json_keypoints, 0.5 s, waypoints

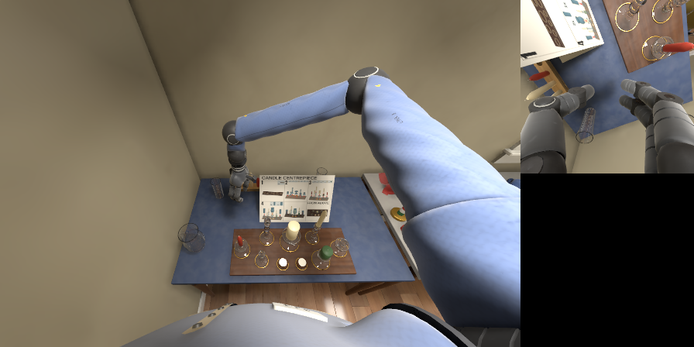R 669 87 259, -2 0 -100, -89 46 2, 44, tips 0 -34 176, 15 32 178, -15 33 178. Base. Camera 138 -4 984, 68 -1 -74, -1 -100 0
{"arm": {"points": [672.3, 86.5, 378.8, 697.8, 72.4, 258.1, 641.0, 101.7, 259.6], "thumb": [0.0, -33.8, 176.1], "index": [15.2, 32.5, 177.9], "middle": [-15.2, 32.8, 178.0]}, "base": [0.0, 0.0, 0.000]}

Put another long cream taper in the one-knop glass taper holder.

{"arm": {"points": [859.8, 93.9, 351.5, 889.3, 82.7, 231.4, 830.1, 106.2, 231.6], "thumb": [0.0, -33.9, 176.1], "index": [15.2, 32.3, 177.8], "middle": [-15.2, 32.8, 177.9]}}
